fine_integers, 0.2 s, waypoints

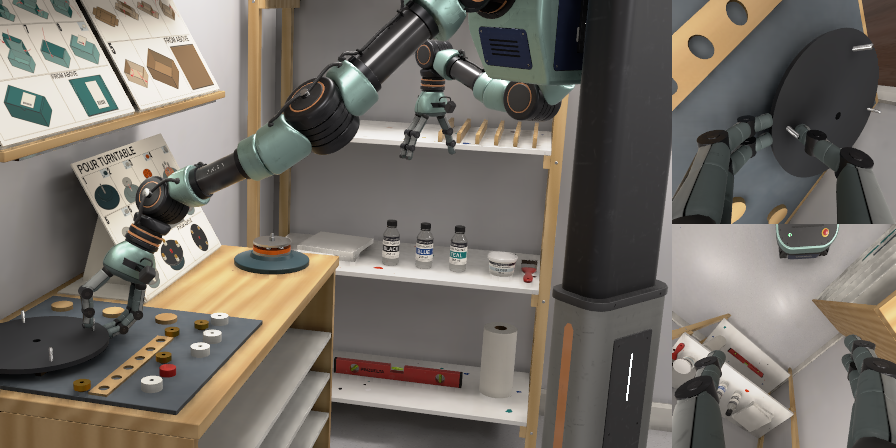R 594 -179 227, 0 0 -100, 0 100 0, 126, tips 0 -75 146, 12 74 147, -12 74 147. L 336 770 41, 4 49 -87, 7 87 49, 23, tips 0 20 145, 12 -19 146, -12 -19 146. Base. Camera -1060 1290 595, 79 -57 -25, -58 -82 3
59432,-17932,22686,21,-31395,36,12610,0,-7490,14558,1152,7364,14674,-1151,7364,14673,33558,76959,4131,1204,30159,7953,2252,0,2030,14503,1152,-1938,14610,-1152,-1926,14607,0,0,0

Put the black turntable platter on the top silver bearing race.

59423,-18091,22663,20,-31408,9,12610,0,-7487,14560,1151,7360,14675,-1152,7360,14675,33486,77024,5935,1217,30102,8140,793,0,-268,13453,1151,-162,13998,-1152,-120,13909,-2,0,-5
